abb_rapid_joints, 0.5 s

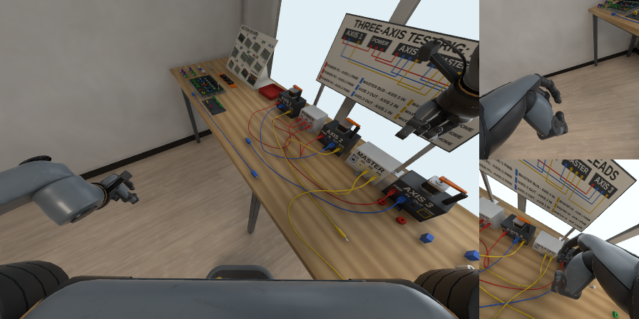R joints 95 121 -81 118 -91 90 -97, 420 -399 283, -1 24 -97, 41 -88 -23, 6, tips 17 30 107, 25 62 109, 6 44 75, -13 40 66. L joints 102 134 -127 144 -136 54 -84, 364 352 76, 14 -21 -97, -68 -73 6, 8, tips 18 -29 107, 25 -62 108, 6 -44 73, -13 -41 65. Torso joints 649. Base. Camera 126 1 558, 62 0 -78, 1 -100 0
T_ROB_R: MoveAbsJ [94.9,121.4,-81.0,118.1,-90.8,89.9,-96.7], vmax, fine, tool0;
T_ROB_R: g_MoveTo 6.0;
T_ROB_R: Set_thumb [17.4,30.2,107.4];
T_ROB_R: Set_index [25.3,61.6,109.0];
T_ROB_R: Set_middle [5.6,43.9,74.7];
T_ROB_R: Set_ring [-13.1,40.1,66.4];
T_ROB_L: MoveAbsJ [102.2,133.9,-127.4,143.6,-135.8,54.0,-83.6], vmax, fine, tool0;
T_ROB_L: g_MoveTo 7.7;
T_ROB_L: Set_thumb [17.9,-28.6,106.7];
T_ROB_L: Set_index [25.3,-61.7,107.6];
T_ROB_L: Set_middle [5.6,-43.8,73.2];
T_ROB_L: Set_ring [-13.2,-40.6,65.3];
Set_torso [649.1];
Set_base [0.0,0.0,0.0];

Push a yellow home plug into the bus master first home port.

T_ROB_R: MoveAbsJ [94.8,121.7,-81.0,118.2,-90.7,89.8,-96.9], vmax, fine, tool0;
T_ROB_R: Set_thumb [17.7,29.7,107.5];
T_ROB_R: Set_index [25.4,61.5,109.0];
T_ROB_R: Set_middle [5.6,43.9,74.0];
T_ROB_R: Set_ring [-13.2,40.2,66.3];
T_ROB_L: MoveAbsJ [102.4,133.5,-127.3,143.6,-135.7,54.3,-83.4], vmax, fine, tool0;
T_ROB_L: g_MoveTo 10.9;
T_ROB_L: Set_thumb [17.3,-27.0,107.7];
T_ROB_L: Set_index [25.6,-65.8,109.5];
T_ROB_L: Set_middle [5.6,-43.8,75.5];
T_ROB_L: Set_ring [-13.2,-39.7,66.3];
Set_base [-6.2,0.4,-7.8];
